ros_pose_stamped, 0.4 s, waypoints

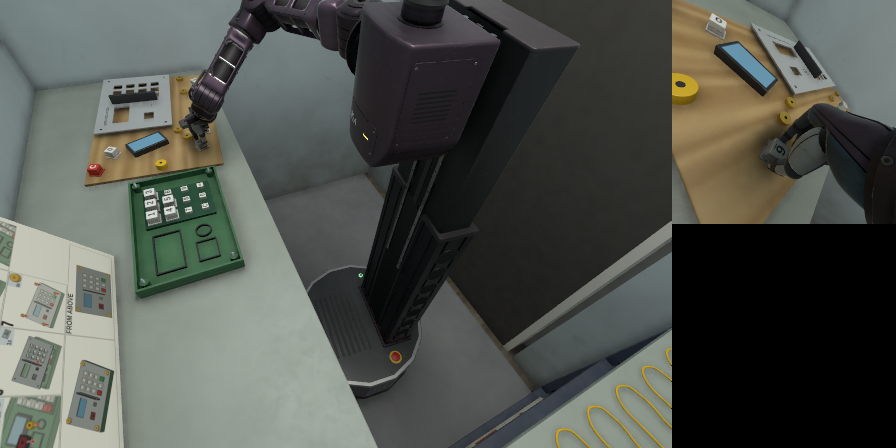R 444 -428 882, 0 0 -100, 47 -88 0, 14, tips 13 20 105, 12 55 106, 6 37 62, -8 34 55, -18 33 50. Base. Camera 348 465 1501, -25 -59 -77, -95 31 7
pose: {position: {x: 0.4435, y: -0.4284, z: 0.8816}, orientation: {x: 0.970, y: 0.242, z: 0.001, w: 0.001}}
gripper: {position: 0.0136}
thumb: {thumb_x: 0.0125, thumb_y: 0.0200, thumb_z: 0.1047}
index: {index_x: 0.0124, index_y: 0.0554, index_z: 0.1060}
middle: {middle_x: 0.0057, middle_y: 0.0369, middle_z: 0.0619}
ring: {ring_x: -0.0080, ring_y: 0.0340, ring_z: 0.0552}
little: {little_x: -0.0180, little_y: 0.0329, little_z: 0.0500}
base: {forward: 0.0000, left: 0.0000, turn_left: 0.000}

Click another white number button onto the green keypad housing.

pose: {position: {x: 0.4435, y: -0.4285, z: 0.9034}, orientation: {x: 0.970, y: 0.244, z: 0.001, w: 0.000}}
gripper: {position: 0.0000}
thumb: {thumb_x: 0.0135, thumb_y: 0.0370, thumb_z: 0.1000}
index: {index_x: 0.0144, index_y: 0.0409, index_z: 0.1008}
middle: {middle_x: 0.0057, middle_y: 0.0370, middle_z: 0.0578}
ring: {ring_x: -0.0080, ring_y: 0.0340, ring_z: 0.0522}
little: {little_x: -0.0170, little_y: 0.0329, little_z: 0.0475}
base: {forward: -0.0002, left: 0.0001, turn_left: 0.000}
